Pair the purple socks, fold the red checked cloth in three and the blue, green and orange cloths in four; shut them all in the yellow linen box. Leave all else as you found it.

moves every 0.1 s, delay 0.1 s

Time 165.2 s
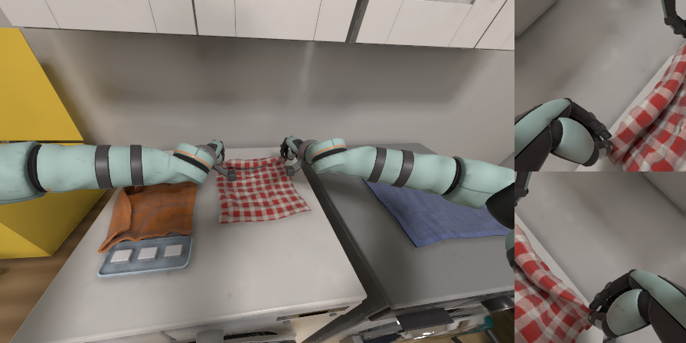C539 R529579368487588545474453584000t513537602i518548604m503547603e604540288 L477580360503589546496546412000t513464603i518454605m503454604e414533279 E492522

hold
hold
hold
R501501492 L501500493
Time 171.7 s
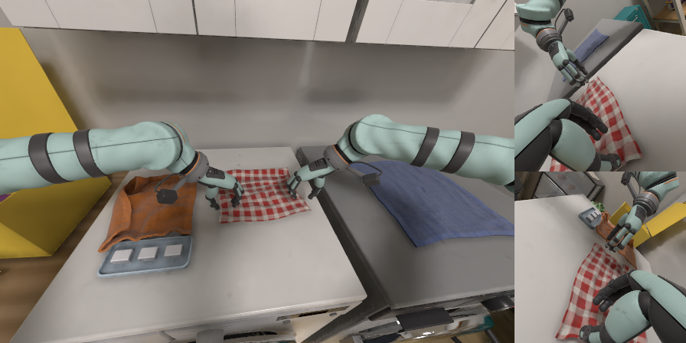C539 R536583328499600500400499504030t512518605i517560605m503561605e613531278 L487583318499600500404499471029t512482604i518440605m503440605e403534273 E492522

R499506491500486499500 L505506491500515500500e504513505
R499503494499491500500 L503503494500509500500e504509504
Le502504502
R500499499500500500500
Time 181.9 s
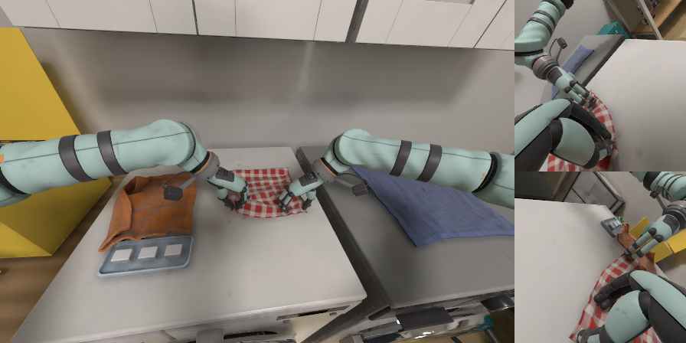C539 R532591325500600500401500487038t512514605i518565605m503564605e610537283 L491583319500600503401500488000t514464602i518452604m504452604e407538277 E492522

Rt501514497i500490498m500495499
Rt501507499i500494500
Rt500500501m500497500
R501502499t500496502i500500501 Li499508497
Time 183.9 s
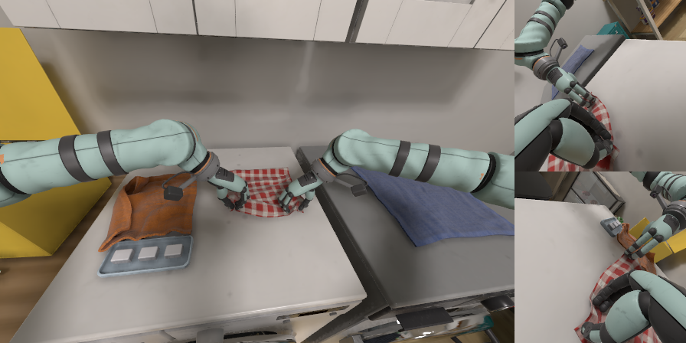C539 R532592325500600500401500487020t513525603i517557604m503559604e609537283 L491583319500600503401500488000t514464602i517452604m504453604e407538277 E492522

R500501498t500504499 Li500509497
R500501498t500502500m500497500
R500501499t500500501i500496500
R500502499t500497502i500499501m500499501 Lt500491497
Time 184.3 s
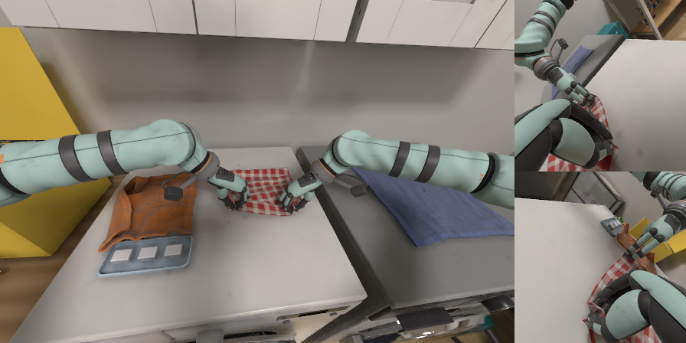C539 R532592324500600500401500487006t514535601i517552603m503554603e609538283 L492583319500600503401500488000t514464602i518452605m504452604e407538276 E492522

Rt500496502
Rt500496502i500501501m500500501
R500502499t499495502m500501501
Rt499493502i500502501
Rt499495501i500503501 Lm500504499
Rt500498501
R500502499t500504499i500499500m500499500 Li499510496
Rt501510497i500495499m500497499 Lt500491496
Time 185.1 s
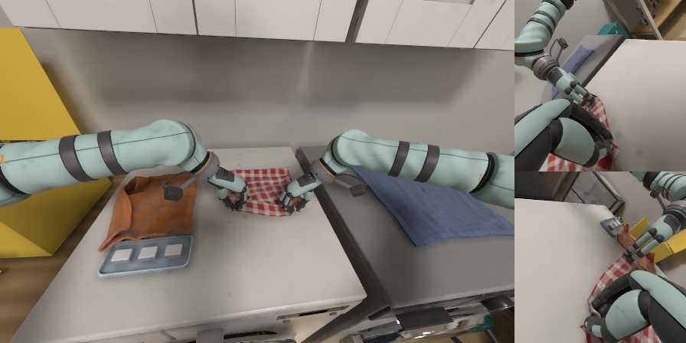C539 R531592325500600500401500487011t513529604i517553604m503554605e609538283 L491583319500600503401500488000t514464602i518452605m504453605e407538277 E492522

Rt501513496i500493498m500496499
R500502499i500493498
R500502499i500493498m500497499
R500502499t501507497
Rm500497499
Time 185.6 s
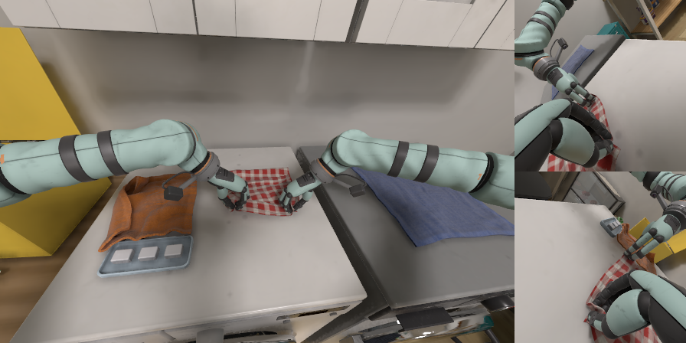C539 R531592325500600500401500487001t514537602i518551604m503550604e609538284 L491583319500600503401500488000t514464602i518452605m504453605e407538277 E492522

R500502499
R499502499i499493498
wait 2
R499501499t501508497i500493498
R499502499
hold
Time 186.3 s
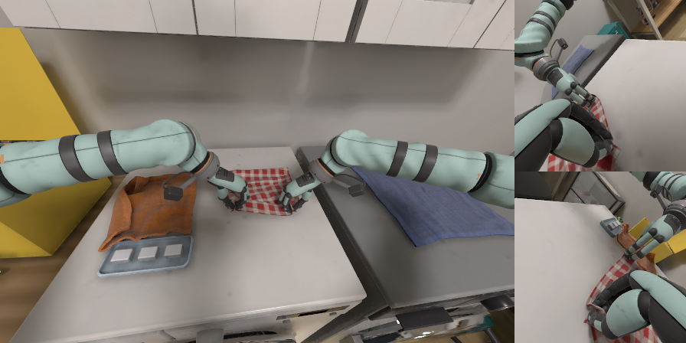C539 R531592325500600500401500487001t514536602i517550604m503550604e609538284 L491583319500600503401500488000t514464602i518452605m504453605e407538277 E492522

Rm500498500
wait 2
Rt501509497m501498499
R500497499
R500494499
R500491498i499492497m500498499
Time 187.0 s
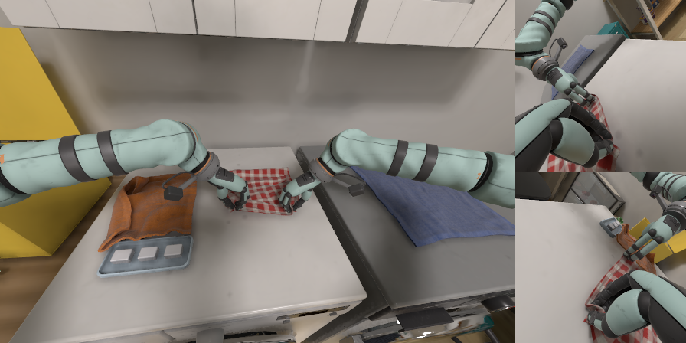C540 R531591324500600500401500487000t514537602i518550604m504549604e609537284 L491583319500600503401500488000t514464602i518452605m504453605e407538276 E492522

R500488498501501499500
R500487498m500497499
R500488498
R500489499
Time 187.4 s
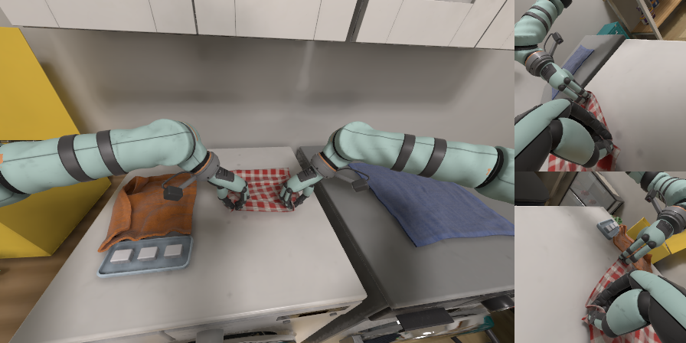C539 R531587324501600501401501488000t513537602i517550604m504548604e609535283 L491583318500600503401500488000t514464602i518452605m504453605e407538276 E492522

R501490500
R501491499t501509496
hold
hold
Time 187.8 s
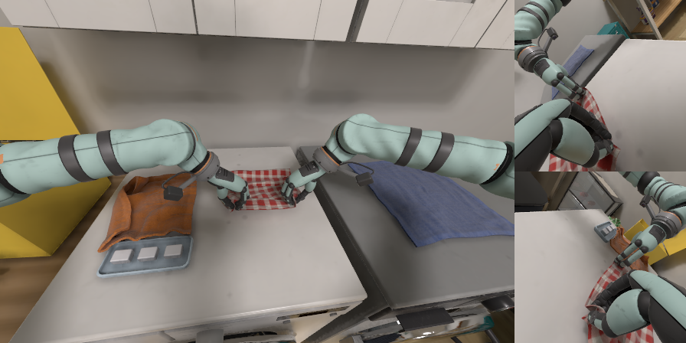C540 R531583324501600501401501488000t513537602i517550604m504548604e609534282 L491583318500600503401500488000t514464602i518452605m504453605e407538276 E492522

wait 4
R500499499
hold
hold
R499489504502500500500 L498489503502500500500
R497480508504500501500 L497480508504500501500
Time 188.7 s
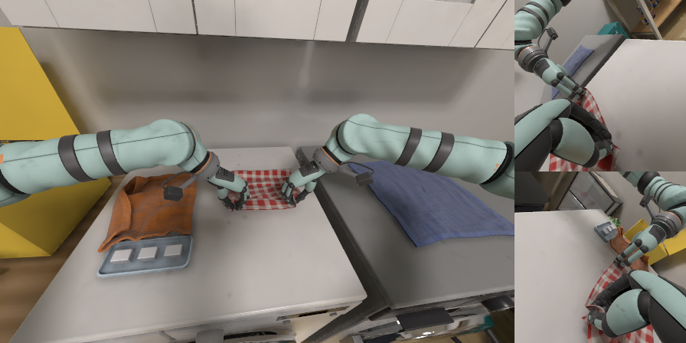C540 R531583324501600501401501488000t513537602i517550604m504548604e609534282 L491583319500600503401500488000t514464602i518452605m504453605e407538276 E492522

R497477509506500501500 L497477510505500501500
R497476509506499501500 L498477510505500500500
R497477509505499501500 L497478510505500501500
R497477510506500501500 L497477511505500501500
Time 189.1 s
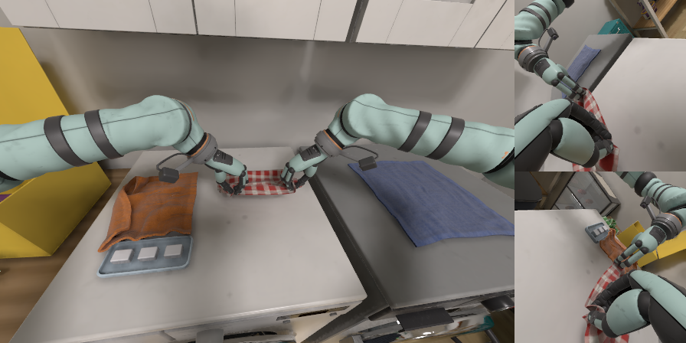C539 R530573329499600509401500487000t513537602i517550604m504548604e608531283 L490573324499599510401500488000t514464602i518452605m504453605e408534276 E492522

R497477510506500501500e494490502 L497477510505500501500
R497477509506500501500e493490503 L498477509505500500500
R497476506506500501500 L498477507505500500500
R498477505505500500500 L498477506506500501500
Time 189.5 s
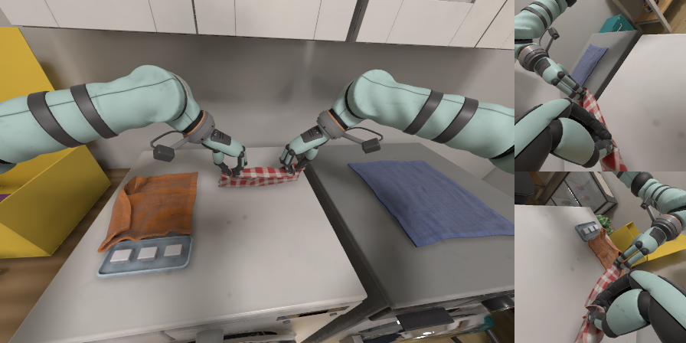C540 R529564334497598517401500487000t513537602i517550604m504548604e606527283 L489564329498598517401500488000t514464602i518452605m504453605e410530276 E492522

R499476505505500500500 L499476505506499501500
R499476505506500501500 L499476504506500501500
R499476504506500501500 L499476504506500501500e504489498
R499476505506500501500 L499476505505500501500
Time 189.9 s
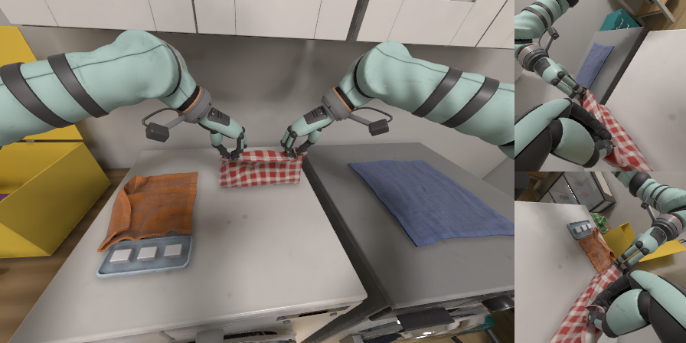C540 R528554337497597525401500487000t513537602i517550604m504548604e605524283 L489554332497597526401500488000t514464602i518452605m504453605e411526275 E492522

R499476505506500501500 L498476505505500500500
R499477505505500500500 L498477505506500500500
R499477505505500500500 L499477505506500501500
R498477504506500501500 L499476504506500501500
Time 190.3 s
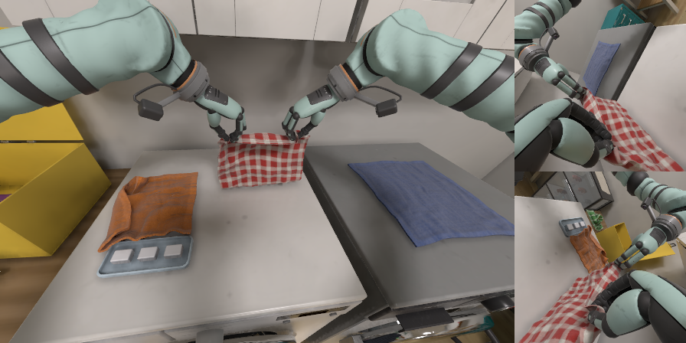C540 R528544340496594533401500487000t513537602i517550604m504548604e603522283 L489544335496594534401500488000t514464602i518452605m504453605e413521274 E492522

R499475503505500501500 L499476502505500501500
R499475501504500500500 L499475501504500500500
R499476500504501500500 L499476500504500500500
R499475501504501501500 L499476500504500501500
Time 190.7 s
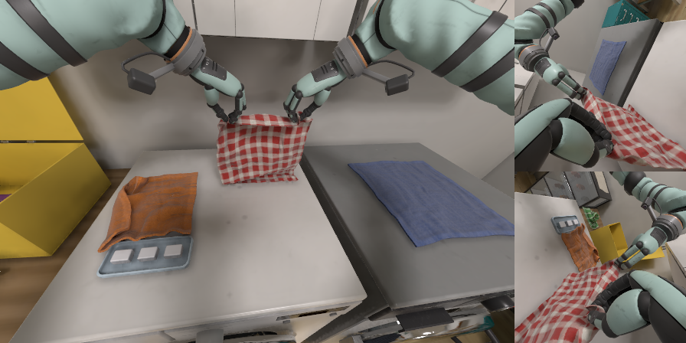C540 R528534342495592539401500487000t513537602i517550604m504548604e601519283 L488534337495592540401500488000t514464602i518452605m504453605e415517274 E492522

R500475501504500501500e493489499 L500475500504500501500
R500475500504500500500e492490500 L500475500504499500500
R499475500504500500500e491493502 L499475500504499500500
R499475501504500500500e491494502 L499475500504500501500
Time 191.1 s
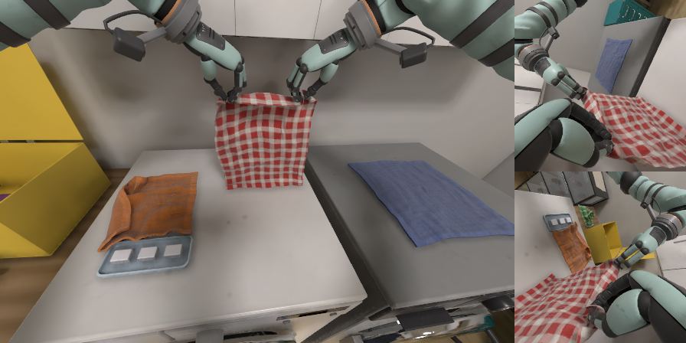C540 R528523343494589545401500487000t513537602i517550604m504548604e599514282 L488523338494589545401500487000t514464602i518452605m504453605e418513273 E492522

R499475501504500501500e491492501 L499476501503500501500
R499477500504500501500 L499477501503500500500
R500486499 L499485499503500500500
R500494499
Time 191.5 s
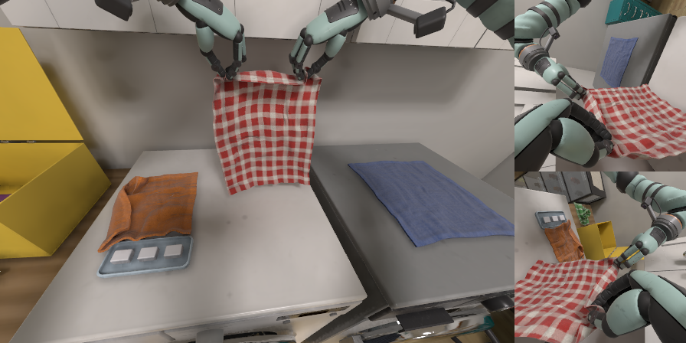C539 R527514344493587549401500487000t513537602i517550604m504548604e596510282 L488513339494587549401500487000t514464602i518452605m504453605e421508272 E492522

R499498499
hold
hold
hold
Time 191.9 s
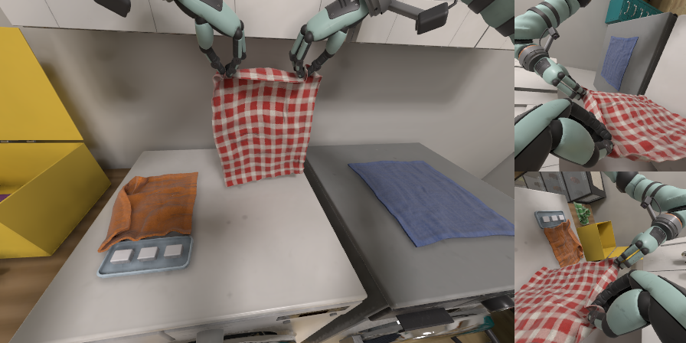C540 R527513344493587549401500487000t513537602i517550604m504548604e596510282 L488513339493586550401500487000t514464602i518452605m504453605e421508271 E492522

R500498498
hold
hold
hold
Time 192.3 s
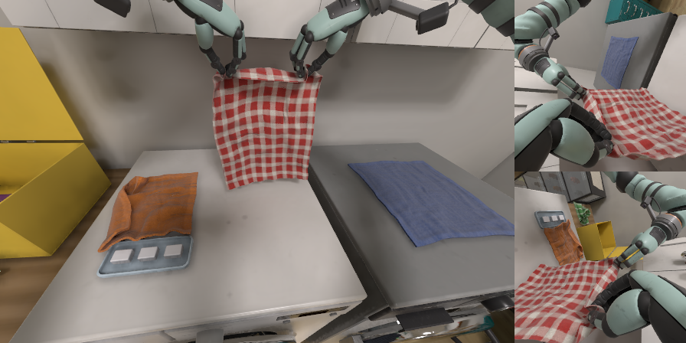C539 R527513344493587549401500487000t513537602i517550604m504548604e596510282 L488513339493586550401500487000t514464602i518452605m504453605e421508272 E492522

hold
hold
hold
hold
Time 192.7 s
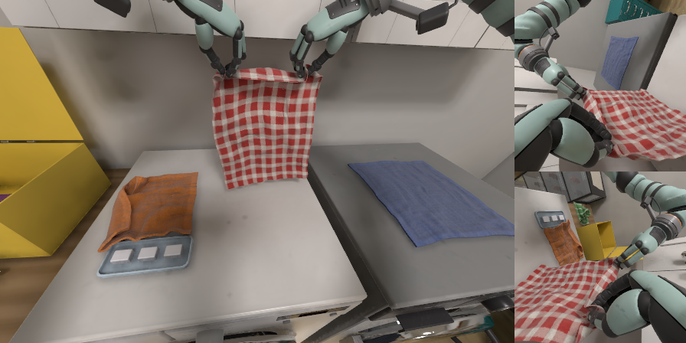C540 R527513344493587549401500487000t513537602i517550604m504548604e596510282 L488513339493586550401500487000t514464602i518452605m504453605e421508272 E492522

hold
hold
hold
hold
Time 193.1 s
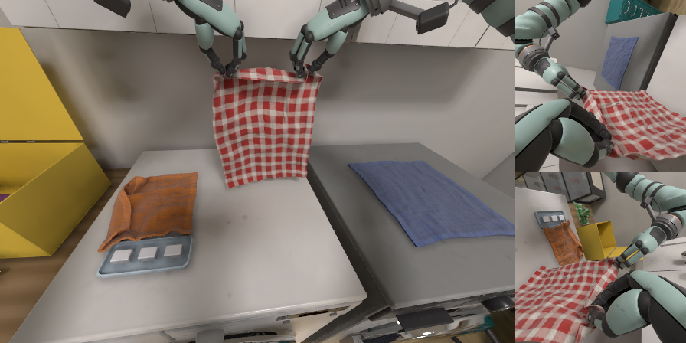C540 R527513344493587549401500487000t513537602i517550604m504548604e596510282 L488513339493586550401500487000t514464602i518452605m504453605e421508272 E492522

hold
hold
hold
hold
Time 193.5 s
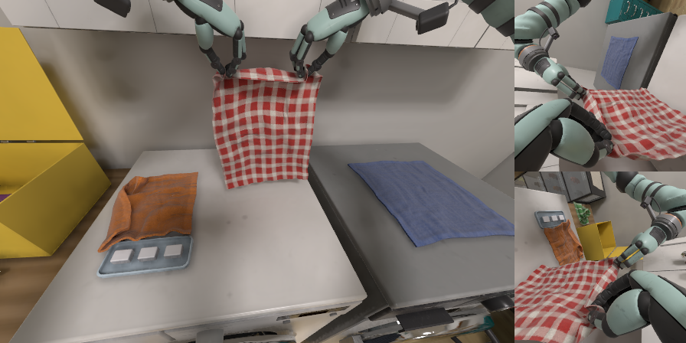C540 R527513344493587549401500487000t513537602i517550604m504548604e596510282 L488513339493586550401500487000t514464602i518452605m504453605e421508272 E492522

hold
hold
hold
hold
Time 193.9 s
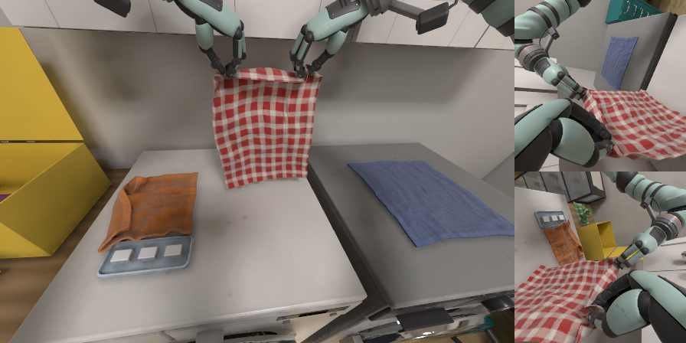C540 R527513344493587549401500487000t513537602i517550604m504548604e596510282 L488513339493586550401500487000t514464602i518452605m504453605e421508272 E492522

hold
hold
hold
hold
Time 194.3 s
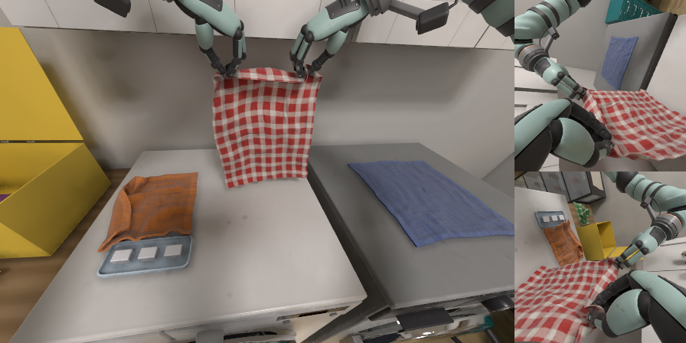C540 R527513344493587549401500487000t513537602i517550604m504548604e596510282 L488513339493586550401500487000t514464602i518452605m504453605e421508272 E492522

hold
hold
hold
R498503500 L498503501
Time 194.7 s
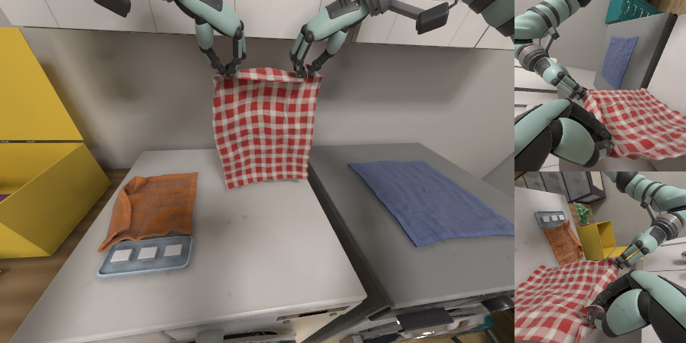C540 R527513344493587549401500487000t513537602i517550604m504548604e596510282 L488513339493586550401500487000t514464602i518452605m504453605e421508272 E492522

R497508502 L497508504
R496510503500500499500 L496510505499500500500
R496510502 L497510503
R499512495499500500500 L498512496499500499500e493505500
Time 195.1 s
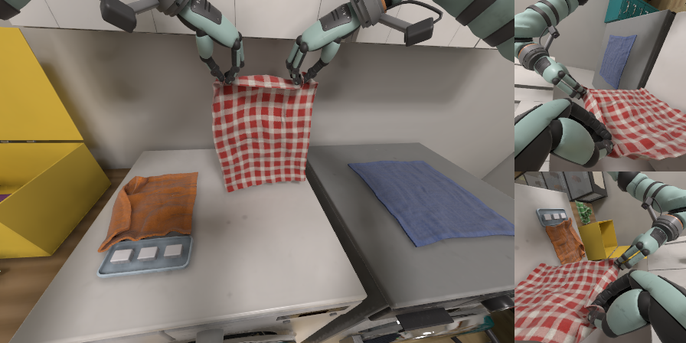C540 R526517346494587549401500487000t513537602i517550604m504548604e596511282 L487517341493587549401500487000t514464602i518452605m504453605e421510272 E492522

R501514488498500500500 L500514488497500499500
R501514484497500499500 L501514484497500500500
R502514484496500499500 L502514484497500500500
R501514485496500500500 L501514485496500499500
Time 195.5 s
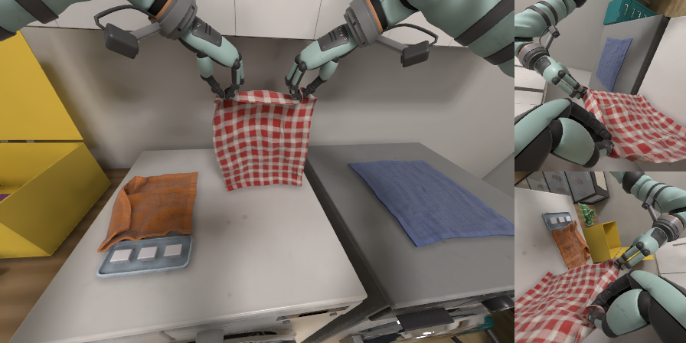C540 R527524341495588546401501487000t513537602i517550604m504548604e600514281 L487524336494588546401500487000t514464602i518452605m504453605e416512272 E492522

R501513486496500500500 L501514486495500499500
R501513486496500499500 L501513486496500499500
R502512485495500499500 L501512485496500500500
R502512485495500499500 L501512485496500500500
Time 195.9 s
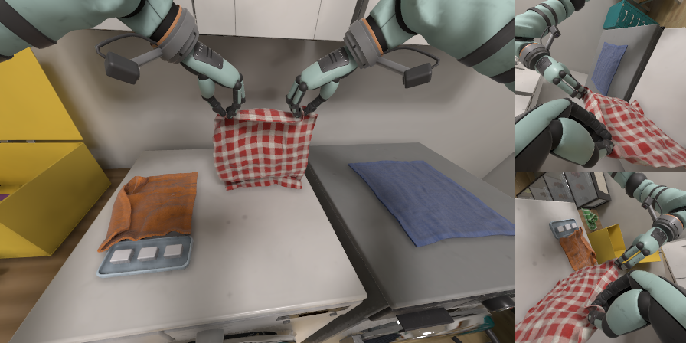C540 R527531335495591541401500488000t513537602i517550604m504548604e604516279 L488531330495591541401500487000t514464602i518452605m504453605e412514270 E492522

R502512485496500500500 L502512485496501499500
R501512486496500500500 L501512485495501499500
R501512486496500499500 L501512485495500500500
R501513485496499499500e505501496 L501514485496500500500
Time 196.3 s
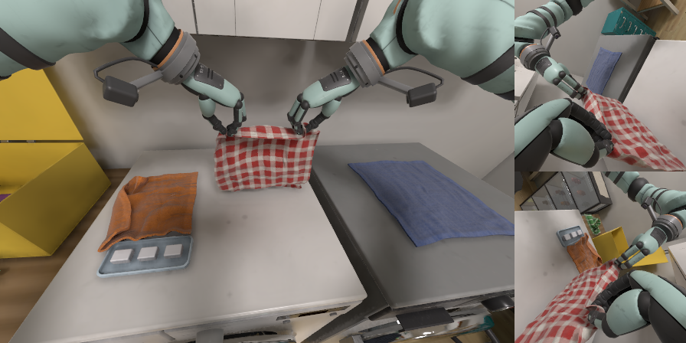C540 R528537329496594535401500488000t513537602i517550604m504548604e607518277 L489537324496594535401500488000t514464602i518452605m504453605e409515270 E492522

R502515484495499499500 L501515484496500499500
R502515483495500499500 L502514484495500499500
R502515484495500499500 L502515484495500499500
R502515485495500500500 L501515484495500499500
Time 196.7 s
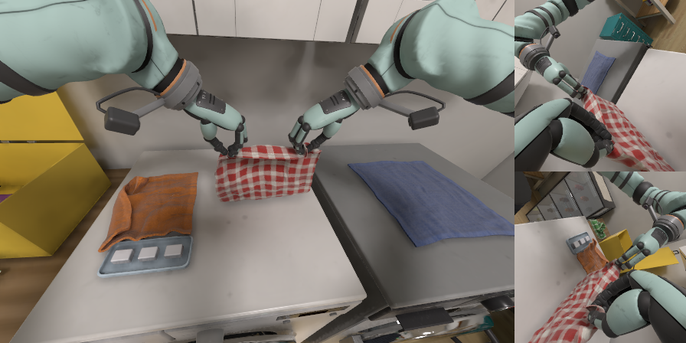C539 R529544322497596529401501487000t513537602i517550604m504548604e611519275 L490544317497596528401500487000t514464602i518452605m504453605e407517269 E492522

R501515484495500500500 L501515484495500500500
R501515484496500499500 L501515485496500500500
R502515484496500499500 L501515485496500499500e496504499
R502514484495500499500 L501514484495500499500
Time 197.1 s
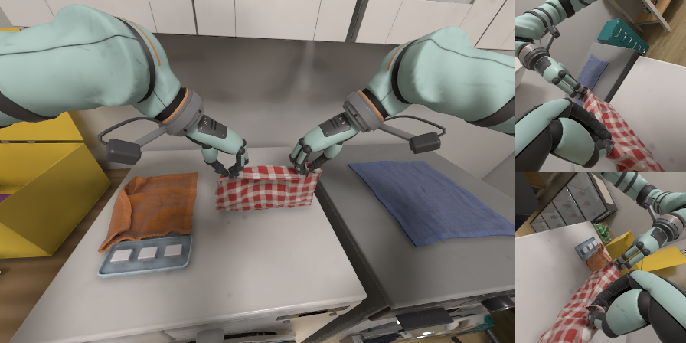C539 R530552316498597522401500487000t513537602i517550604m504548604e614521273 L491552311497597522401500487000t514464602i518452605m504453605e404520269 E492522

R501513485495500500500 L502512484496500500500
R501512486496500500500 L502513486496500500500
R502512486496500499500 L502513486496500499500
R502512486496500499500 L501512486496500499500
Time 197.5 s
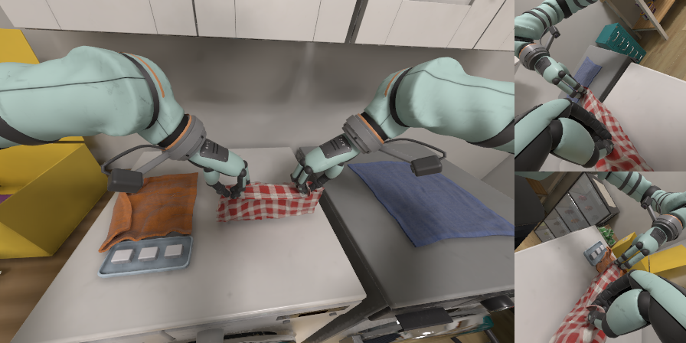C539 R531558309498599516401500488000t513537602i517550604m504548604e616523271 L492558304498599516401500487000t514464602i518452605m504453605e403521268 E492522

R501512485496500499500 L501512485496500499500
R501512485496500499500 L501512485496501500500
R501512486496500500500 L501512486496500500500
R501510487495499500500 L501510487495500499500
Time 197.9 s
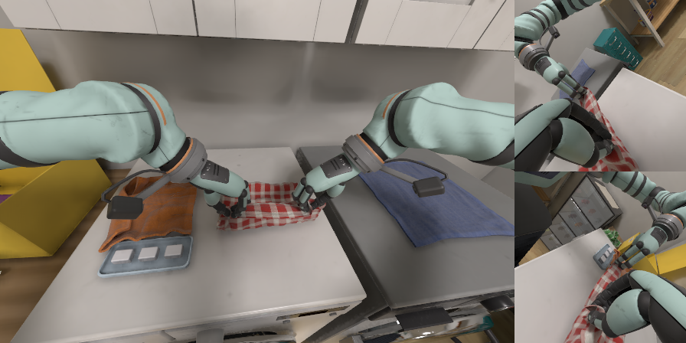C539 R532565303499600510401500488000t513537602i517550604m504548604e618524269 L492564298499600510401500488000t514464602i518452605m504453605e401523268 E492522

R501508488495500499500 L501508488494500499500
R501507489495500499500 L501507489494500499500
R501506489495500499500 L501506489495500499500
R501503493496500499500 L500503492497500500500
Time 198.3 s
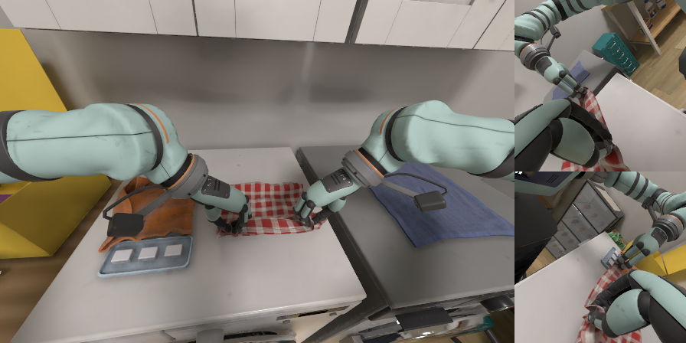C539 R532569298500600502401500488000t513537602i517550604m504548604e619525268 L493569293500600501401500487000t514464602i518452605m504453605e401525269 E492522

R500500497
L500499499
hold
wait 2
R500502493 L500502493
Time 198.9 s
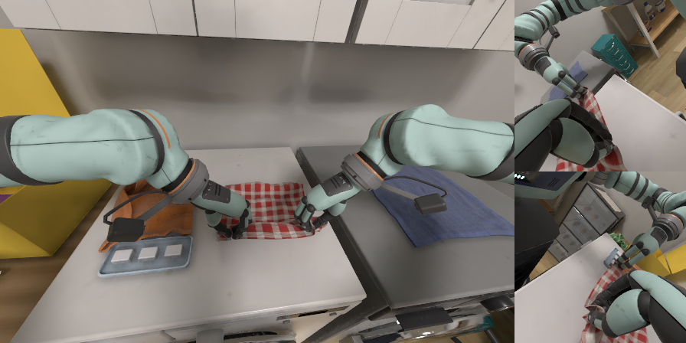C539 R532570297501600499401500488000t513537602i517550604m504548604e619526268 L493570292500600500401500487000t514464602i518452605m504453604e401526269 E492522

R501506487 L501506488
R502508486501500501500 L501508486
R502508486 L501508486
R501507486 L501508486
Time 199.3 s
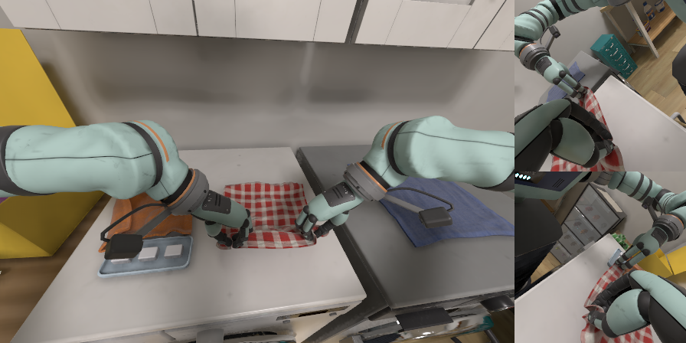C539 R533572293500600500401500488000t513537602i517550604m504548604e621526266 L494572288500600500401500487000t514464602i518452605m504453605e400526268 E492522

R501507486 L501509486
R501507486 L501508486500501499500
R501507487 L501506486
R501506487 L501506487500500500500e500499500
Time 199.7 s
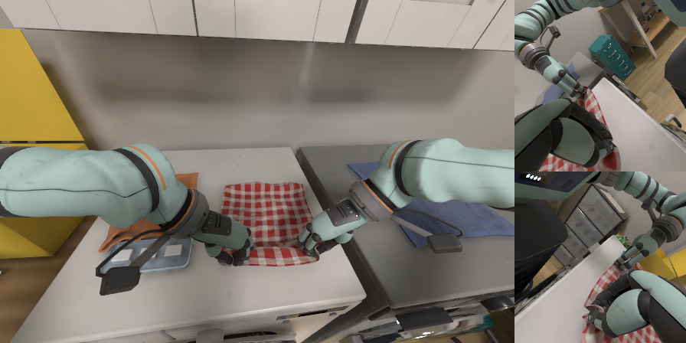C539 R534576287500600501401500488000t513537602i517550604m504548604e623527263 L494576283500600500401500488000t514464602i518452605m504453604e399528268 E492522

R501506487e502499496 L501506487
R502506487 L502506486
R501505487 L501505487
R500503492 L500503492
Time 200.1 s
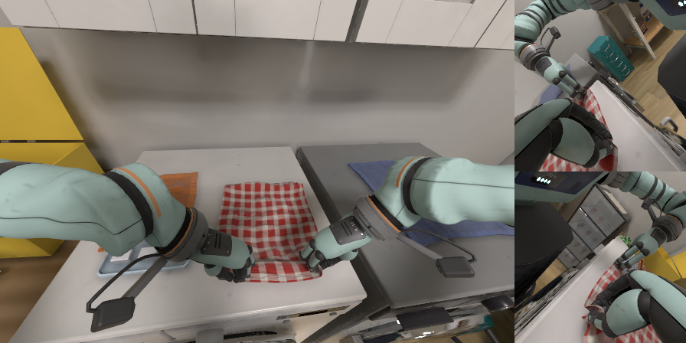C539 R534579282500600501401500488000t513537602i517550604m504548604e624527260 L495579277500600500401500488000t514464602i518452605m504453605e399527268 E492522

R500500497 L500500497
hold
hold
hold
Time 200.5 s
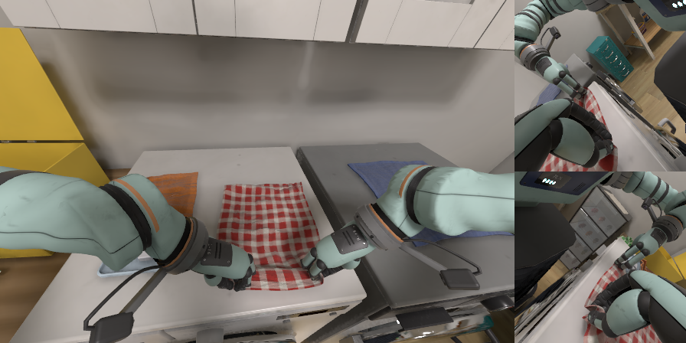C539 R534581280500600500401500488000t513537602i517550604m504548604e625527260 L495580275500600500401500488000t514464602i518452605m504453604e400527268 E492522

R499491503 L499492504
R499485507 L499486509
R499484508 L499484511
R499484508 L499484511
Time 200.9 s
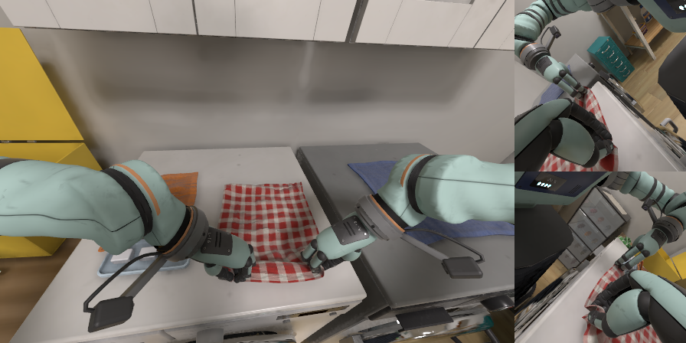C539 R534577282500600500401500488000t513537602i517550604m504548604e624526260 L495577278500600500401500488000t514464602i518452605m504453605e400526268 E492522

R499483508 L499484511
R499483509 L498484511
R499485511 L498485512502499501500
R499487514502500500500 L499487514503499501500
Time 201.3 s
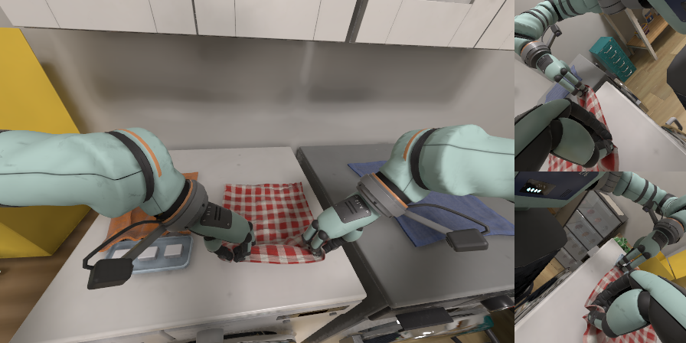C539 R534570287500600500401500487000t513537602i517550604m504548604e623525261 L495570284500600500401500488000t514464602i518452605m504453605e400524267 E492522

R499488515503500500500 L499488515503500500500
R498488515503500500500 L498488516503500500500
R498488515503500500500 L498487515503500500500
R499487516503500500500 L499487515504500501500
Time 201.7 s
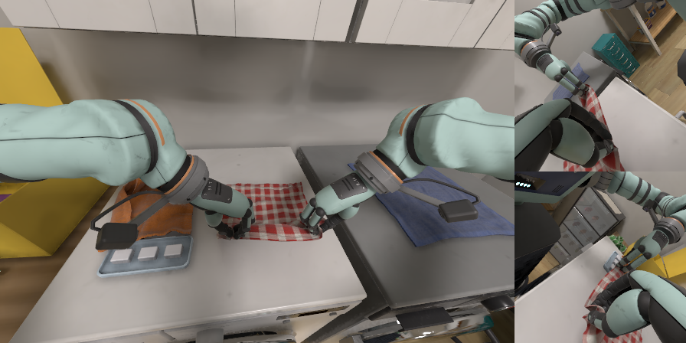C539 R534565294500600504401500487000t513537602i517550604m504548604e621524264 L494565291499600504401500487000t514464602i518452605m504453605e401523268 E492522

R499487515503500501500 L499487515503500501500
R499488515504500501500 L498488515503500500500
R498489517504500500500 L498490517504500500500
R498491518504500500500e493497508 L498491518504500501500
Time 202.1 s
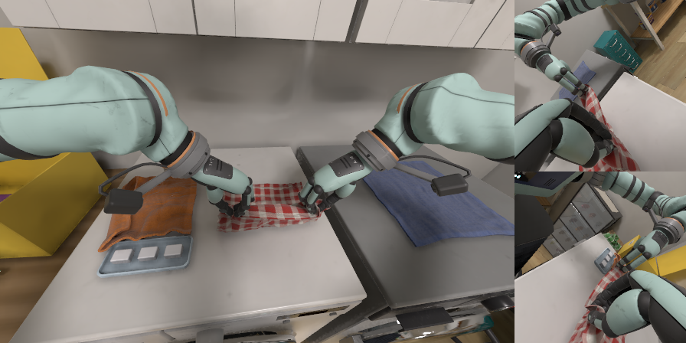C539 R533560302499600508401500487000t513537602i517550604m504548604e619524267 L494560298499600509401500487000t514464602i518452605m504453605e402522268 E492522

R498492519505500500500 L498492518504500501500
R498492518505500501500 L498492518505500500500
R498492518504500501500 L498492519505500500500e505499503
R499492518504500500500 L499492519505500501500
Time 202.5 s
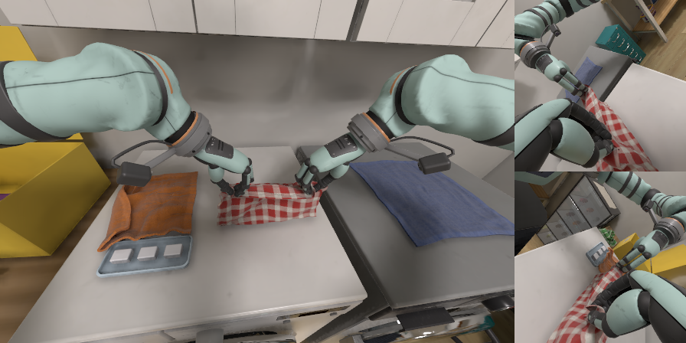C540 R533557310498599514401500487000t513537602i517550604m504548604e617522269 L493557307498599515401500488000t514464602i518452605m504453605e405522270 E492522

R499492518505500500500 L499492518505500501500
R498492518505500501500 L498492518504499500500
R498492519504500501500 L498492518504499500500
R498492519504500500500 L498493518505500500500
